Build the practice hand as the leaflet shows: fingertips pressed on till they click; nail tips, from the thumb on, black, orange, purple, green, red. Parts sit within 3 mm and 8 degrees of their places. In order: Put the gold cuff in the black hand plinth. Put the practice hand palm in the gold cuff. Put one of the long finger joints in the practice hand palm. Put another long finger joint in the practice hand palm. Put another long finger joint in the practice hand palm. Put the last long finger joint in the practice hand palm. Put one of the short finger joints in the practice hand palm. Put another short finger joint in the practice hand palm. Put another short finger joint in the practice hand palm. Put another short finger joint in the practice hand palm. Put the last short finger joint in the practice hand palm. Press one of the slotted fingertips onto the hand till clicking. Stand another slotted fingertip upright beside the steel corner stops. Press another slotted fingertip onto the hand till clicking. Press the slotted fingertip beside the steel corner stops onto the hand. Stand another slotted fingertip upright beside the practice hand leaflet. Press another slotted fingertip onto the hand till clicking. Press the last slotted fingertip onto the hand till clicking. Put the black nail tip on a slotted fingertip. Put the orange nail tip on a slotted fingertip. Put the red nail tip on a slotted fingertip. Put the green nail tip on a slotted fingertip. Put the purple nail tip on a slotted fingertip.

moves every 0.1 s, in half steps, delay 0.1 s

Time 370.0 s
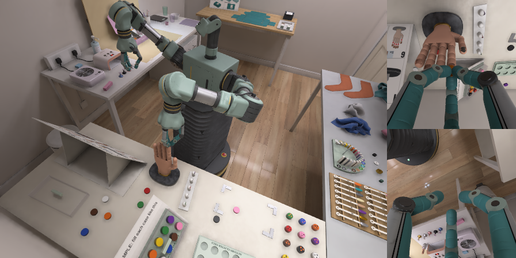C547 R428631476500600500401500485028t500478647i519511647m481511646e417589544 L486647366492598481599510509002t500509646i508496646m493496647e557612383

L502498501
hold
hold
L502500501500502500500
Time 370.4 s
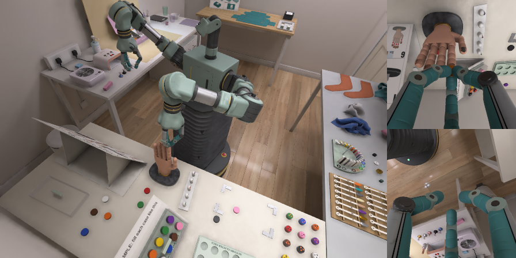C547 R428631476500600500401500485028t500478647i519511647m481511646e417589544 L486647366492598481599510509002t500509646i508496646m493496647e557612383

hold
L502502501
L502502501500502500500m500501500
Lt500499500i499500500m500501500
L504500501t500501500i501500500m499500500
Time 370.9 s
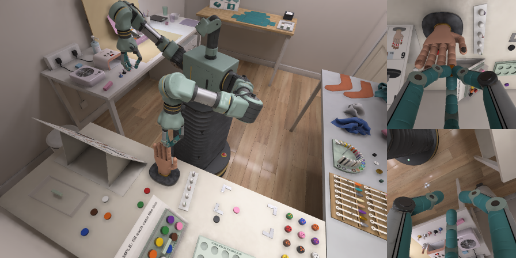C547 R428631476500600500401500485028t500478647i519511647m481511646e417589544 L485648366492598481599510508002t500509646i508496646m492496647e557613383

Lt500502500i502499500m498499500
Lt500504500i503498500m497498500
L502498501t500504500i504498500m496497500
Li503498500
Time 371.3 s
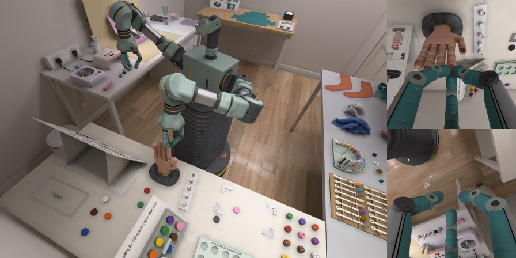C547 R428631476500600500401500485028t500478647i519511647m481511646e417589544 L486648366492598482599510507005t500511647i509495646m491495647e557613382

hold
Lt500501500i501499500
L502492501
L502486501
